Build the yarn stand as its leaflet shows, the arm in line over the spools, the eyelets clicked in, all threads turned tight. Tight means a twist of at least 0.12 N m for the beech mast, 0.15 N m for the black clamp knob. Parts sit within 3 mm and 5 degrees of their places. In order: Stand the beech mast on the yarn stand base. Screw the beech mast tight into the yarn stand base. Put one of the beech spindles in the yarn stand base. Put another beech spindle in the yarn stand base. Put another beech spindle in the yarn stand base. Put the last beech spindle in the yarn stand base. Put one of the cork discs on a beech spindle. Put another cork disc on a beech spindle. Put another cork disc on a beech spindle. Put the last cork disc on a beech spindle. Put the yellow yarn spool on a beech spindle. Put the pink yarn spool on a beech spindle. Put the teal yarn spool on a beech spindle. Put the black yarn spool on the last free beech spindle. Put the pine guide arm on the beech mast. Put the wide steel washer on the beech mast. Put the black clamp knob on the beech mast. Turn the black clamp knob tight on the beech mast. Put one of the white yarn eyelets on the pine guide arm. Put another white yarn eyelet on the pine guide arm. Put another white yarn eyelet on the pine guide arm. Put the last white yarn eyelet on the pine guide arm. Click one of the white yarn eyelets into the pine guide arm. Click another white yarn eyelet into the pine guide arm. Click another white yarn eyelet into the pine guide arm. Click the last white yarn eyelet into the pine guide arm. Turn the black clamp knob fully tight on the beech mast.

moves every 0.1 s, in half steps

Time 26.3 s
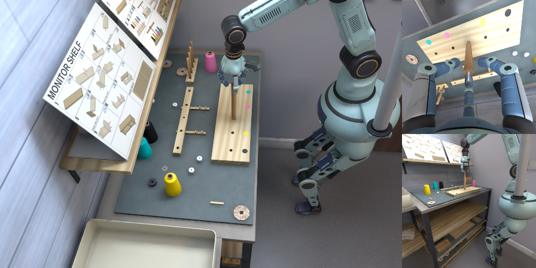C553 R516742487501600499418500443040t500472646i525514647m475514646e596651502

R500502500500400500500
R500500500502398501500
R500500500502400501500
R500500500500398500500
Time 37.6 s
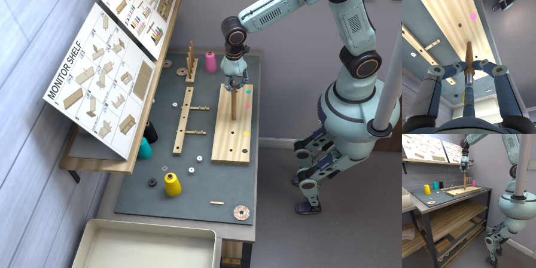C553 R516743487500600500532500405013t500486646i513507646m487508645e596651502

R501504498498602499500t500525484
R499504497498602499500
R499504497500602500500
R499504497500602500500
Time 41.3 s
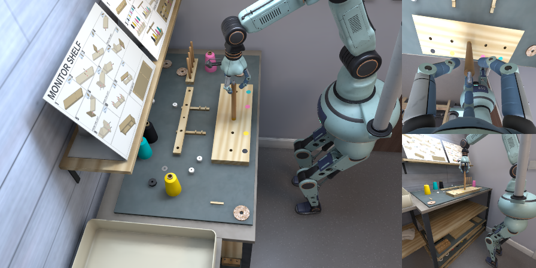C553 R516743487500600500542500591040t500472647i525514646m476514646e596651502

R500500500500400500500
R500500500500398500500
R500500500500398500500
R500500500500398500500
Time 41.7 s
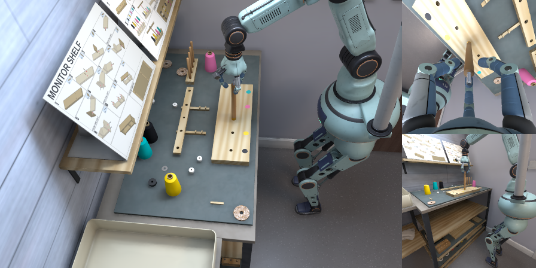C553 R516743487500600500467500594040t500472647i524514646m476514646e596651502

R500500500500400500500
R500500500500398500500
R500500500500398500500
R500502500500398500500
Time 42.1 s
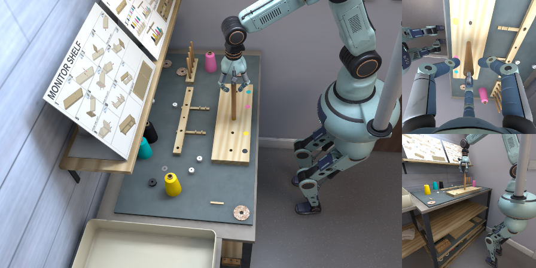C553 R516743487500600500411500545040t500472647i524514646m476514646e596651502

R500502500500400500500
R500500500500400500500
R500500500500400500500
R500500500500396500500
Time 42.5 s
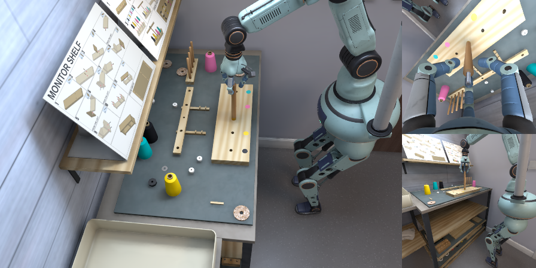C553 R516743487500600499405500470040t500472647i524514646m476514646e596651502

R500500500500398500500
R500500500500400500500
R500500500500398500500
R500500500502400501500
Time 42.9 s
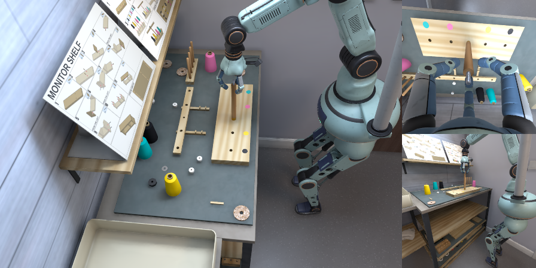C553 R516743487501600499453500412040t500472647i524514646m476514646e596652502

R500500500502398501500
R500500500500400500500
R500500500500400500500
R500500500500398500500
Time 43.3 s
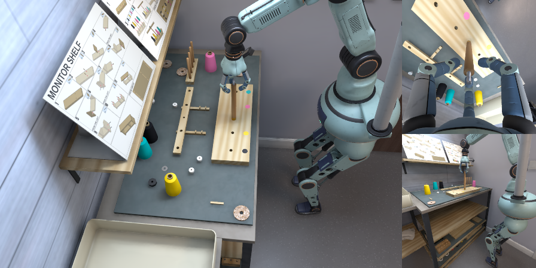C553 R516743487501600500529500404040t500472647i524514646m476514646e596652502

R500500500500400500500
R500500500500398500500
R500500500500398500500
R500500500500398500500
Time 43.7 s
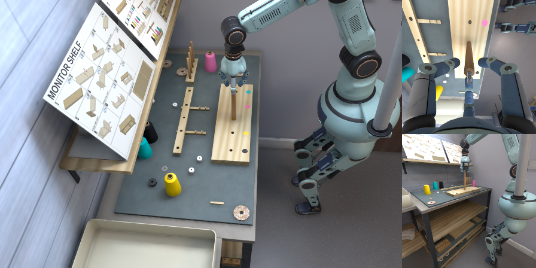C553 R516743487501600500587499451040t500472647i524514646m476514646e596652502

R500500500500406500500
R500500500500442500500
R500500500499478502500
hold
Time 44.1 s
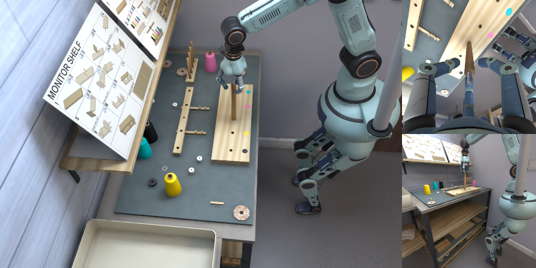C553 R516743487501600500600499495040t500472647i524514646m476514646e596652502

hold
Rt500506500i495497500m504498500
Rt500512500i490494500m510494500
Rt500512500i490494500
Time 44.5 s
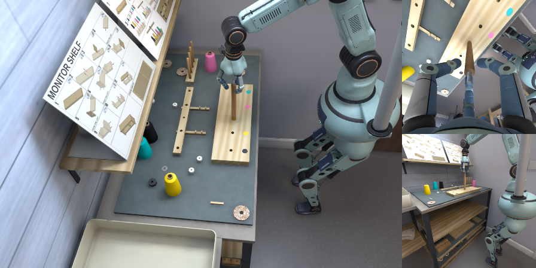C553 R516743487500600500600500495032t500477647i521512647m479512646e596651502

Rt500511500i490494500m510494500
Rt500505500i496497500m504498500
Rt500500499i500500499m504498500
Rt500506496i492495495m507496496
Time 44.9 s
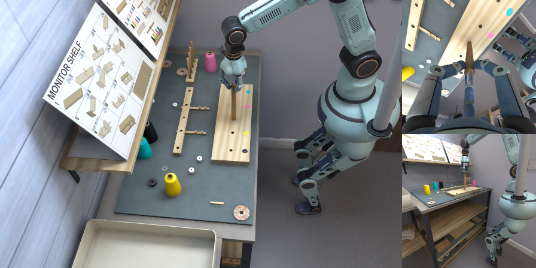C553 R516743487500600500600500494018t500484647i515509647m486508647e596651502

Rt500516491i480488487m518489488
Rt500523488i472484481m526485481
Rt500520490i475486484m523487485
R500498500500508500500m523487484
R500500500501546498500
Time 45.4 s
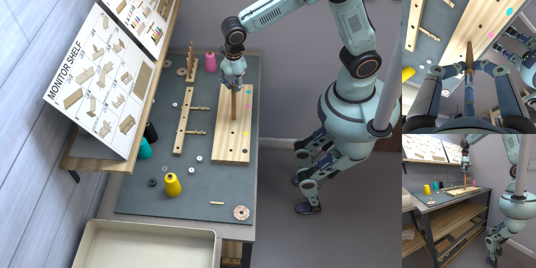C553 R516743487500600500600500492014t500486646i514508646m487508646e596651502

R502500501501586498500m522487485
R502502501500604500500t500519489i475485483m523486484
R502502501500608500500t500521487i473484480m526485481
R500502500500608500500t500523486i470483478m528484479
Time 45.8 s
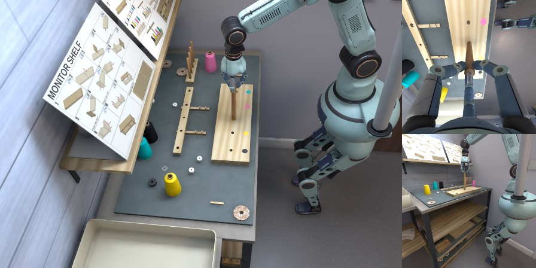C553 R516743487501600500570499428013t500486646i514508646m487507646e596652502

R500504500500610500500t500524485i469482477m529484477
R501504498500606500500i469482476
R501504498500606500500
R501504498498608499500
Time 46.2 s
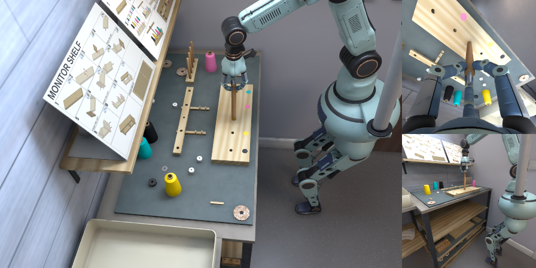C553 R516744487500600500495500400013t500487646i514508646m487507646e596651502

R501504498498610499500
R500504500500608500500
R499504497500608500500
R499504497500610500500t500524485m529483477
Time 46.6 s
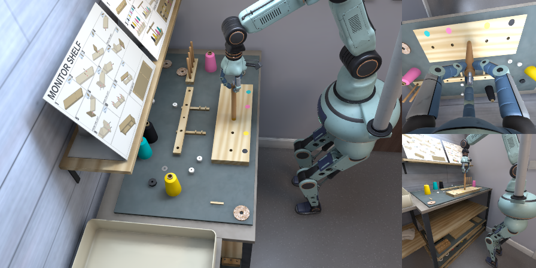C553 R516744487500600500423500436013t500487646i514508646m487507646e596651502

R498504499500610500500
R498504499500606500500
R498504499500606500500
R498504499500606500500
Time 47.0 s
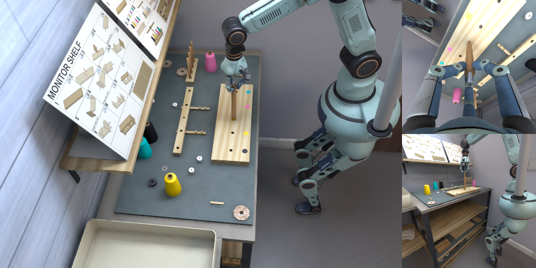C553 R516744487501600500401501513013t500487646i514508646m487507646e596651502

R498504499500606500500
R497504501500606500500
R497504501500606500500
R497504501500608500500
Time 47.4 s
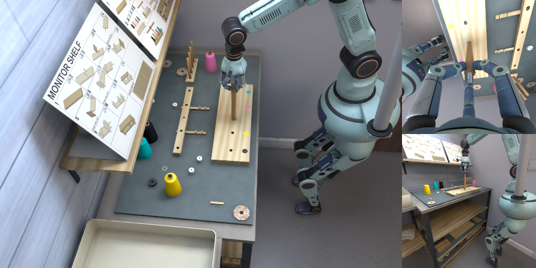C553 R516744487501600500434501575013t500487646i514508646m487507646e596652502

R497504501500608500500
R497504501500608500500
R497504501500602500500
R496504503500562500500i466486476m526481478
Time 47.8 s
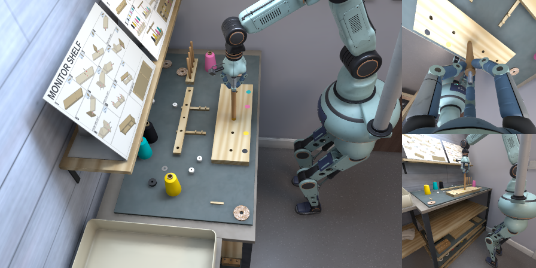C553 R516744487501600499518500598013t500487646i517504646m491511645e596652502

R496502503500522500500i465489476m523478478
hold
Rt501524485i463492476m521476479
hold
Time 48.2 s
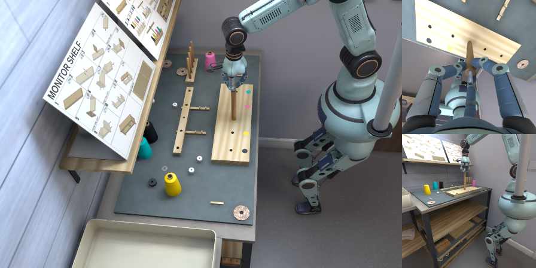C553 R516744487501600499528501596013t500487646i517503646m492511645e596651502

R496502503502502501500t501523486i463493477m520475480
R496502503502504501500
R496502503500504500500t501523486i463494477m519474480
R496502503500506500500t501523486
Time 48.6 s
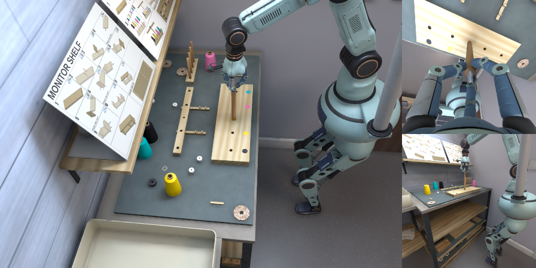C553 R516744487500600500529500596013t500487646i517503646m492511645e596651502

R496502503500506500500t502523486i462495477
R496502503500504500500t502523486m519473479
R496502503500504500500t502523486i462496477m518472479
R496502503500506500500t502523486
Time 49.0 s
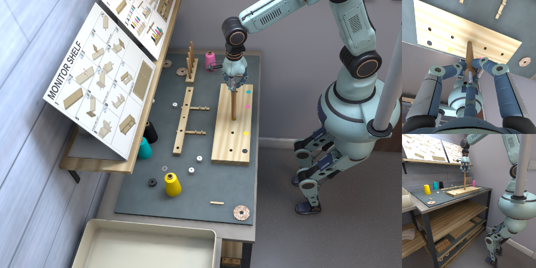C553 R516744487500600499533500594013t500487646i516504646m491510645e596651502

R496502503500506500500t502523486m518472479
R496502503500506500500t502523486m519472479
R498502504501506498500t502523486i462496476m520472478
R498502504500506500500t502524486m520471478
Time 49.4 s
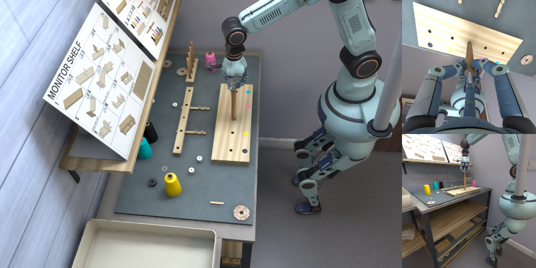C553 R516744487501600500537500593013t500487646i515505646m490510645e596652502

Rt502524486
Rt502524486i462497476
Rt502524486m519470478
Rt502523486m518470478
Rt502518490i469496482m517477483
Rt501506497i490498496m506493496
Rt500499500i501501500m500501500
Rt500497500i503502500m498501500
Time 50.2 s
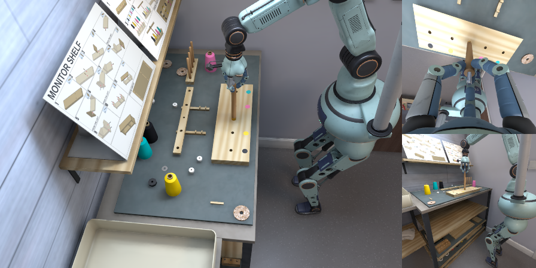C553 R516744487500600499539500592016t500484647i517504646m489511646e596651502

Rt500496500i504504500m496502500
Rt500487499i510509500m488504500
Rt500486500i507508501m487504501
Rt500491500m491502501
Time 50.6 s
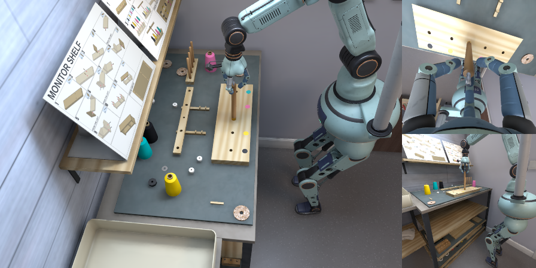C553 R516744487501600499539500592035t500474646i523511646m480514646e596652502

Rt500498500
Ri500501500
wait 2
R500494500
R500472500
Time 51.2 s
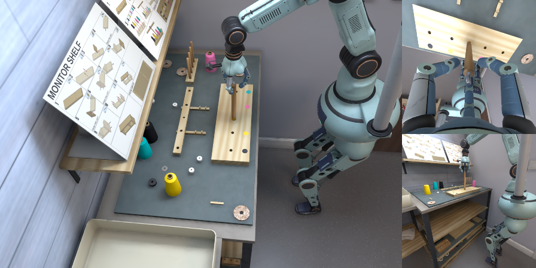C553 R516743487500600499539500592040t500471646i524514647m476514647e596651502

R500450500
R500444500
R500448500
R500470500
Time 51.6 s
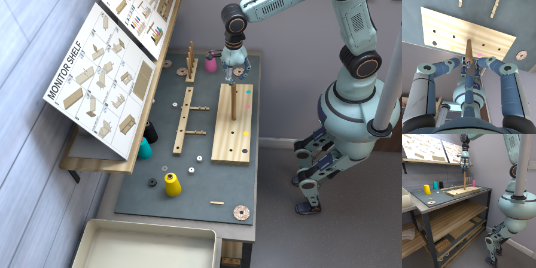C553 R516731487500600499539501592040t500471646i524514647m476514647e599650503

R500492500
hold
hold
R484504519502496501500t500504501i496498500m504497500
R466510539503492504500
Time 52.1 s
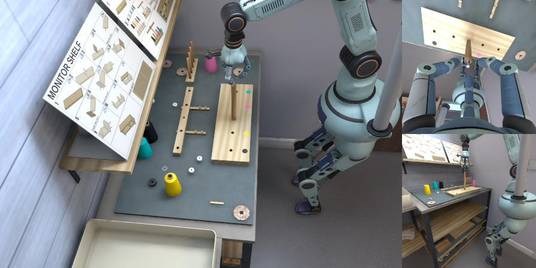C553 R514731489500600500537500593039t500472646i524513647m476514647e598650503

R448520557505488504500t500504500
R440526569506486505500t500503499i496498499m504498499
R440534573507484503500t500508497i490495496m509495496
R444538575507482503500t500501500i499500500m500499500
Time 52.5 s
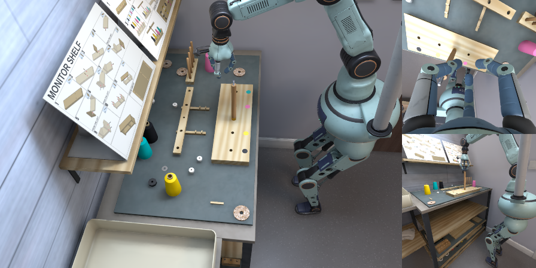C553 R504736501497600503529498596030t500476646i520511646m481511646e589655505

R447542579508482502500i502501501m498501501
R450544576506482501500
R452544577506482501500
R453542579506484501500
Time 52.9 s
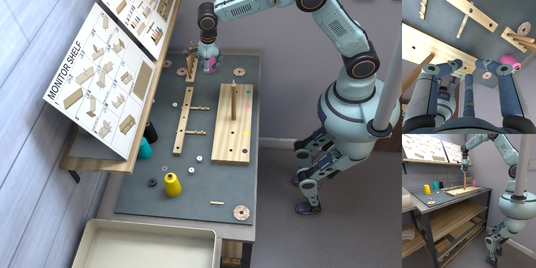C553 R491746520496600507514493599029t500477646i519511646m481511647e578664510

R452540581507484499500
R451536583506484501500
R450530585505482503500
R453524584505482503500
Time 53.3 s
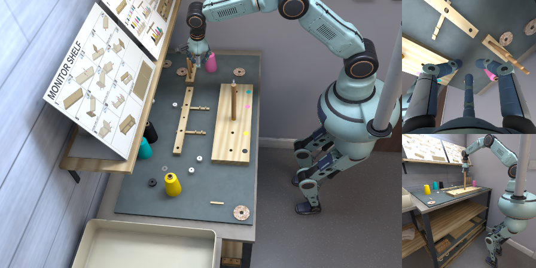C553 R481754536496599510503490599029t500477646i520511647m480511647e567675518

R452518586505484503500
R453512579506484505500
R462510560505488507500
R476506540504492506500
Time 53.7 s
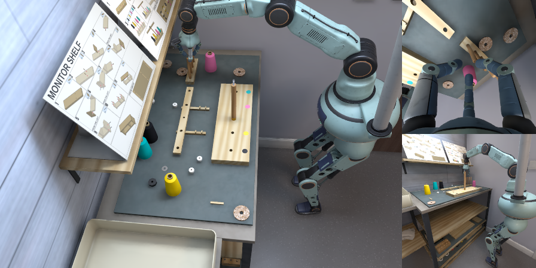C553 R470757554492599513491486599029t500477646i520511647m480511647e559688525

R488502521
hold
hold
hold
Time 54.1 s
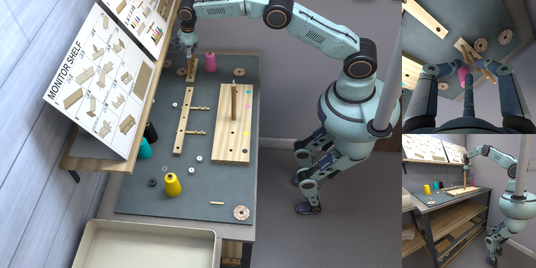C553 R468758558489598514489485598029t500477646i520511647m480511647e559690527

R496516498
R495532497
R496548498
R498560499
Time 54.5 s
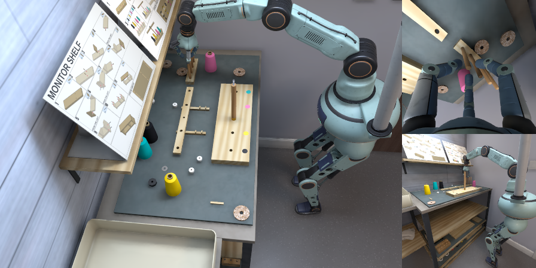C553 R467764557490598514489485598029t500477646i520511647m480511647e558692527

R500568500
R500570500
R498560499
R499548497
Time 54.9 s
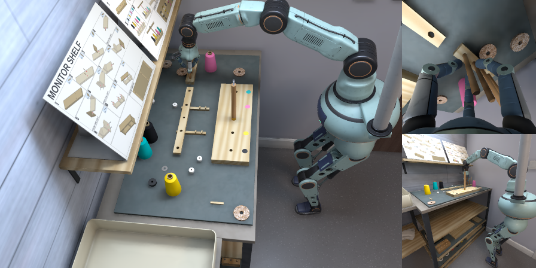C553 R467777557490598514489485598029t500477646i520511647m480511647e556696527

R501534498
R500522500
hold
hold
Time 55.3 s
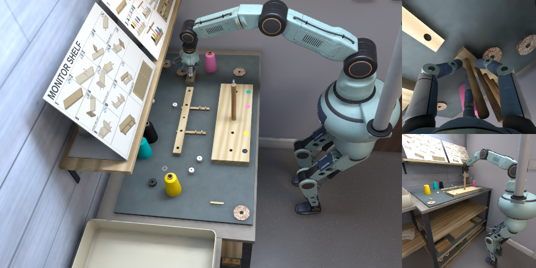C553 R467784557489598514489485598029t500477646i520511647m480511647e555698527

R500500500
hold
Rt500505500i496498500m504498500
hold
Ri496498500m504497500
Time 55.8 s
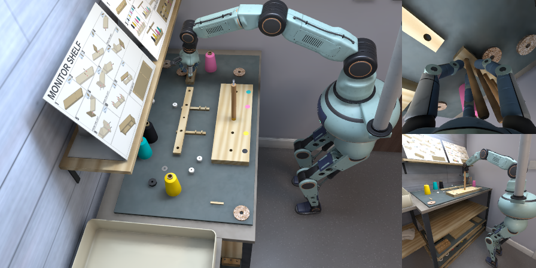C553 R467784557489598514489485598023t500481646i517510647m483510647e555698527

Rt500505500i496497500m505497500
Rt500504500i496497500
Rt500505500i496497500m505498500
Rt500505500i495498500m505497500
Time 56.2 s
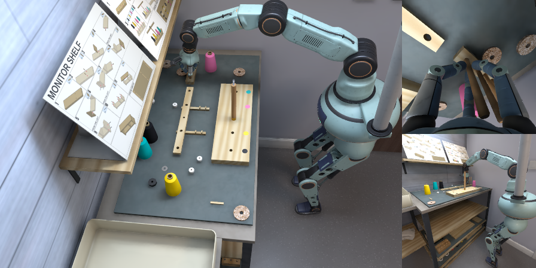C553 R467784557489598514489485598012t500486646i513507647m488507647e555698527

Rt500505500i495498500m505497500
Rt500505500i495498500m505497500
Rt500503498i495497497m505497497
Rt500508495i488493492m513493492
